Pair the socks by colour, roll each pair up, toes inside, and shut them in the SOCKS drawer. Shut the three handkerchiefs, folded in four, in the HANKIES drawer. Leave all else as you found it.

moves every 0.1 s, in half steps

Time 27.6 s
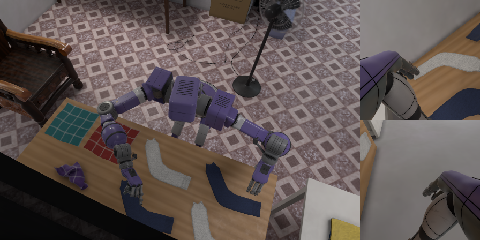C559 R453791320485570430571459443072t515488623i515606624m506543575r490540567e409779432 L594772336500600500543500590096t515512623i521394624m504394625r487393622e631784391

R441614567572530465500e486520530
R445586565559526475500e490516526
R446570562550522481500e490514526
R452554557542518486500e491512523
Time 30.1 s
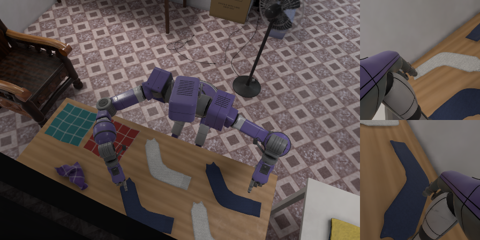C559 R432822350500600500539500408072t515488623i515606624m506543575r490540567e404785442 L594772336500600500543500590072t515512623i515394624m506456575r490460566e631784391

L497512492503504504500
L494520487505508503500
L491526481505512505500e490518489
L487532478505514509500e486528486
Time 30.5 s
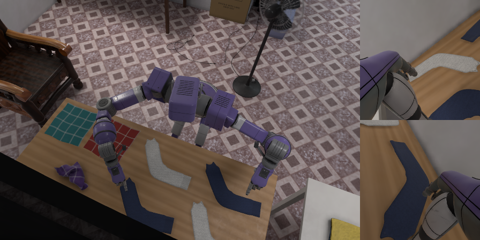C559 R432822350500600500539500408072t515488623i515606624m506543575r490540567e404785442 L593776333497600503548499588072t515512623i515394624m506456575r490460566e631786390

L482540472506518511500e484528484
L475546467506520511500e482532484
L464552463504524514500e477534479
L456556460504526516500e472536476
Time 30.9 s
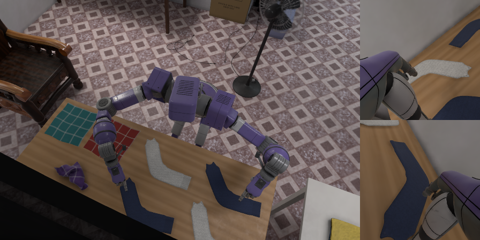C559 R432822350500600500539500408072t515488623i515606624m506543575r490540567e404785442 L587786326489599508561500579072t515512623i515394624m506456575r490460566e626793386

L443560456504528516500e465536471
L431562455500532516500e459534466
L417562455498534516500e452532462
L405562457498534514500e448528459
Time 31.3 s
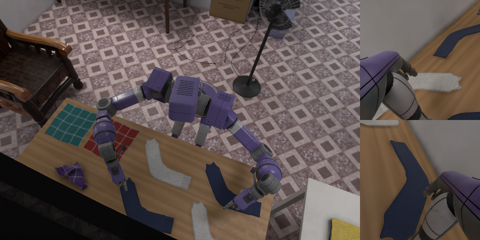C559 R432822350500600500539500408072t515488623i515606624m506543575r490540567e404785442 L572800317480597514578507562072t515512623i515394624m506456575r490460566e618800379

L395558460496536513500e443522458
L386554464494536511500e439514454
L380548469491536509500e435506455
L379542475487536506500e435500457
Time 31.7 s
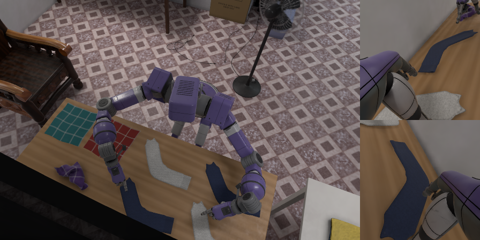C559 R432822350500600500539500408072t515488623i515606624m506543575r490540567e404785442 L547811309477596517591515538072t515512623i515394624m506456575r490460566e604803368

L378538477484534504500e434492459
L382532483484532500500e434486461
L387528486482532499500e434478463
L399522488479530497500e439474468
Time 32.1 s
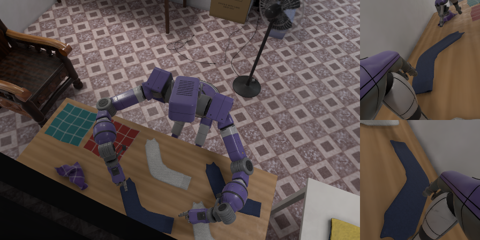C559 R432822350500600500539500408072t515488623i515606624m506543575r490540567e404785442 L521819305481597511598518511072t515512623i515394624m506456575r490460566e589799359

L408516489477528493500e442468474
L420514489477524491500e446468477
L430510488477522491500e449468481
L441506486477520491500e455466484
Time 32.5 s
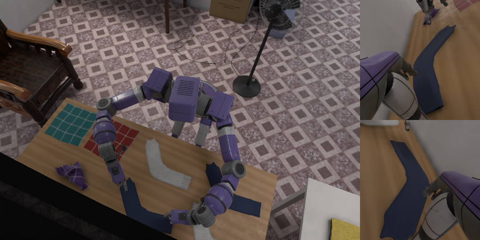C559 R432822350500600500539500408072t515488623i515606624m506543575r490540567e404785442 L503822302488599498599512489072t515512623i515394624m506456575r490460566e576792354

L454502486479516493500e464468489
L464500487481514493500e468472490
L472498488483510492500e475476494
L480498491487508494500e481480495
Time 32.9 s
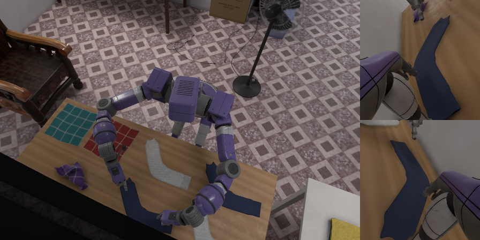C559 R432822350500600500539500408072t515488623i515606624m506543575r490540567e404785442 L495823298493599485597504477072t515512623i515394624m506456575r490460566e568786351

L487496492489506495500e485484496
L491498495493504497500
hold
hold
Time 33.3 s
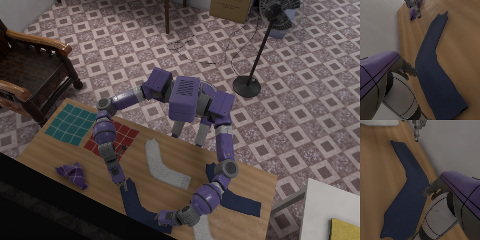C559 R432822350500600500539500408072t515488623i515606624m506543575r490540567e404785442 L493822297495598480596500474072t515512623i515394624m506456575r490460566e566783351

hold
R500502500t500504501i500496501 L500504500t500496501i500504501
R502506500t500510502i500491502 L500508500t500490502i500509502
R502510498t500511501i500489501 L498510500t500489501i500511501
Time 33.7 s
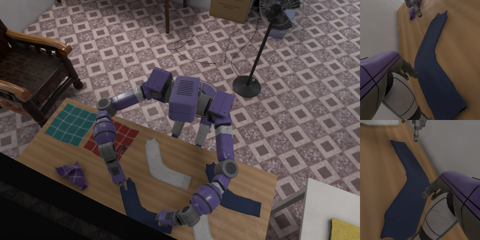C559 R432823350500600500539500408061t515495625i515599625m506543575r490540567e404785442 L493823297495598480597500474061t515505625i515401625m506456575r490460566e566784351

R504514497t500513500i500487500 L498512498t500487500i500513500
R504516497t500510500i500489500 L496516499t500490500i500511500
R501516496t500511500i500488500 L496518501t500489500i500512500
R501516496t500512500i500488500 L496518503t500488500i500512500
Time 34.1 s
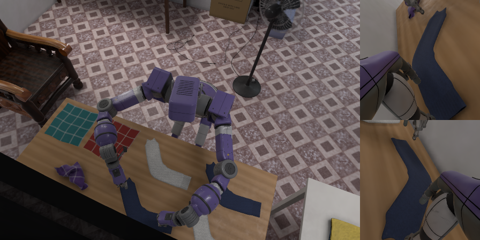C559 R433826349500600500539500408039t515509625i515583625m506543575r490540567e405786442 L492827297495598480597500474039t515491625i515417625m506456575r490460566e565785351

R503518495t500505500i500496500m500500499r500500499 L496518501t500495500i500504500
R504518497t501518498i501483498m500500497r500500497 L496516501t501482498i501517498m500500497r500499498
R504518497t500501500i500498500m500501500r500499500 L496516501t500499500i500502500m500500499r500499500
R504518497t500499500i500499500m500500501r500500501 L496516501t500501500i500501500m500500501
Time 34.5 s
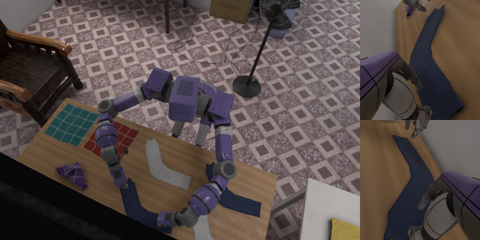C559 R433830348500600500539500408024t516519624i516573625m506544573r490540565e405788441 L491830297495598480597500474023t516481624i516428625m506456573r490459565e565787352

R503518495t499496500i499506500 L496518501t499504500i499494500r500500501
R503516495i499503500 L498518500i499497500m500500501
R504516497 L498518500
R504518497 L496518501
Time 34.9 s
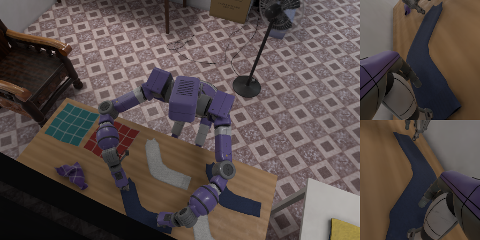C559 R434834347500600500539500408028t515517624i515577625m506543574r490540566e406790441 L491834297495598480596500474028t515483624i515423625m506456574r490459566e564789352

R503518495 L496518501
R503516495 L498516498
R502514498 L498514500
R502510498 L496510501
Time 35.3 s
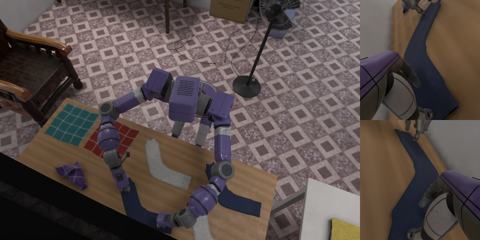C559 R435837347500600500539500408028t515517624i515577625m506543574r490540566e407791440 L490838297495598480597500474028t515483624i515423625m506456574r490459566e563791352

R502506498 L498506500
R502504500
hold
L500500500
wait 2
R500500500 L500502500
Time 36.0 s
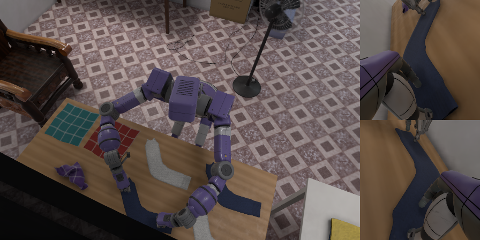C559 R435838347500600500539500408028t515517624i515577625m506543574r490540566e407792440 L490838297495598480597500474028t515483624i515423625m506456574r490459566e562791352

R500502500 L500504498
R500504500 L500504498
R500504500 L500504500
R500504500 L500504500
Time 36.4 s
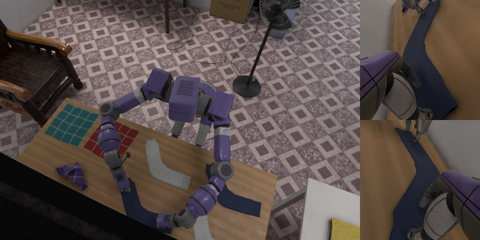C559 R435839347500600500539500408028t515517624i515577625m506543574r490540566e407792440 L490839297495598480596500474028t515483624i515423625m506456574r490459566e562791353

R500504500
R500504500 L500504500
R500504500 L500504498
R500504500 L500504498
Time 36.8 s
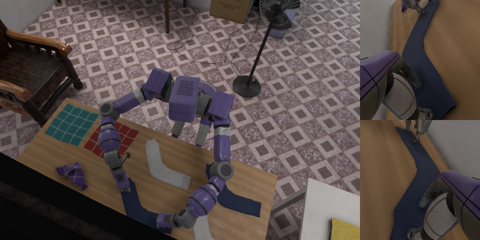C559 R435840347500600500539500408028t515517624i515577625m506543574r490540566e407793440 L490840297495598480597500474028t515483624i515423625m506456574r490459566e562792353

R500504500
R500504500 L500504500
R500504500 L500504500
R500504500 L500504500
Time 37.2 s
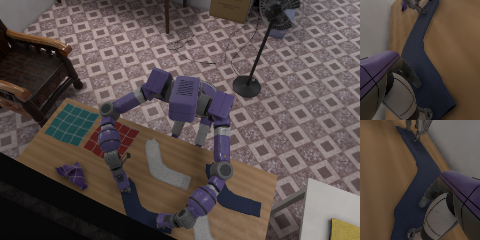C559 R435840347500600500539500408028t515517624i515577625m506543574r490540566e407793440 L490841297495598480597500474028t515483624i515423625m506456574r490459566e561792353

R500504500 L500504498
R500504500 L500504498
L498504500
R500502500
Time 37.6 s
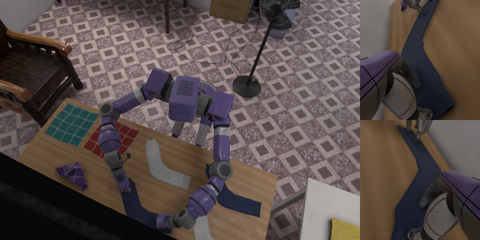C559 R435841347500600500539500408028t515517624i515577625m506543574r490540566e407793440 L490841296494598480597500474028t515483624i515424625m506456574r490459566e561792353

L500502500
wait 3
R500502500 L500504500t500500501
R500504500i500499500
Li501500501
hold
R500504500 Lt501501500
hold
Li500499500
Rt501499501
Ri501499501 Lt500500499
hold
Rt500505500i500495500 Lt500495500i500506500
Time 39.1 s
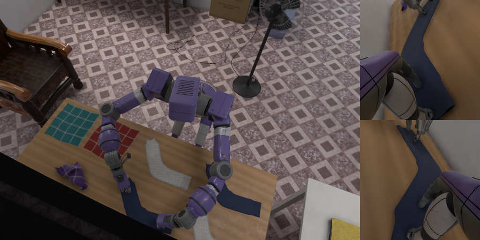C559 R435841346500600500539500408028t515517625i515576626m506543574r490540566e407793440 L490841296494598480597500474028t515483624i515424626m506456574r490459566e561792353

Rt500506500i500493500
R500504500i500493499 Li500507499
Rt500506500i500493500 Lt500495500i500507500
Rt500506500i500493500 Li500506500
